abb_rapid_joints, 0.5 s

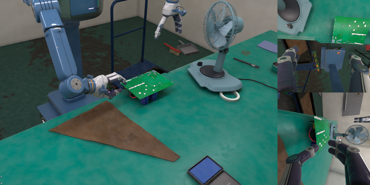R joints 101 11 56 67 -80 -137, 649 -102 107, 1 93 -36, 0 36 93, 23, tips 0 -21 145, 12 19 146, -12 19 146. L joints 147 0 88 0 -58 90, 582 224 252, 0 0 -100, 0 -100 0, 126, tips 0 75 145, 12 -74 147, -12 -74 147. Torso joints 667. Camera 1344 -607 713, -60 53 -60, 63 78 5
T_ROB_R: MoveAbsJ [100.7,10.5,56.0,67.3,-80.3,-136.8], vmax, fine, tool0;
T_ROB_R: g_MoveTo 23.1;
T_ROB_R: Set_thumb [0.0,-21.0,144.7];
T_ROB_R: Set_index [11.5,19.3,146.2];
T_ROB_R: Set_middle [-11.5,19.3,146.2];
T_ROB_L: MoveAbsJ [147.3,-0.2,88.0,0.2,-58.3,90.0], vmax, fine, tool0;
T_ROB_L: g_MoveTo 126.1;
T_ROB_L: Set_thumb [0.0,75.2,145.4];
T_ROB_L: Set_index [11.5,-74.1,146.5];
T_ROB_L: Set_middle [-11.5,-74.1,146.5];
Set_torso [666.9];

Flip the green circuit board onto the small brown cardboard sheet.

T_ROB_R: MoveAbsJ [99.7,10.4,55.5,68.8,-80.6,-137.3], vmax, fine, tool0;
T_ROB_R: g_MoveTo 28.0;
T_ROB_R: Set_thumb [0.0,-23.5,145.5];
T_ROB_R: Set_index [11.5,22.3,146.9];
T_ROB_R: Set_middle [-11.5,22.3,146.9];
T_ROB_L: MoveAbsJ [147.2,-0.2,87.8,0.2,-58.4,90.0], vmax, fine, tool0;
